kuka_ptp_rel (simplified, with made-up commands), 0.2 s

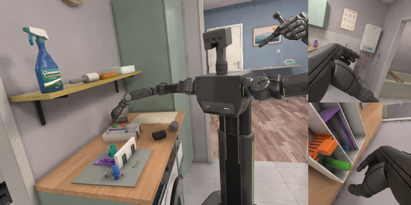R joints 113 105 -115 77 95 -41 -73, 384 -728 107, 18 -61 -77, 89 43 -13, 18, tips 12 18 105, 13 60 106, 6 37 62, -8 34 56, -18 33 50. L joints 45 97 11 125 80 -63 99, 412 328 543, 74 -54 -40, -67 -66 -34, 81, tips 13 10 103, 18 -89 104, 3 -89 105, -11 -90 102, -24 -88 86. Torso joints 761. Base. Camera 1039 483 521, -65 -72 -23, -72 69 -12

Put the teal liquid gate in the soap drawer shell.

R: PTP_REL {A1 -1.02, A2 0.13, A3 1.91, A4 4.04, A5 -4.05, A6 -0.23, A7 5.67}
R: GRIP(32.3)
R: SET_thumb({thumb_x 0.0, thumb_y -5.0, thumb_z 0.0})
R: SET_index({index_x 0.0, index_y 6.0, index_z 0.0})
L: PTP_REL {A1 0.04, A2 -0.05, A3 -0.02, A4 -0.01, A5 -0.01, A6 -0.04, A7 -0.03}
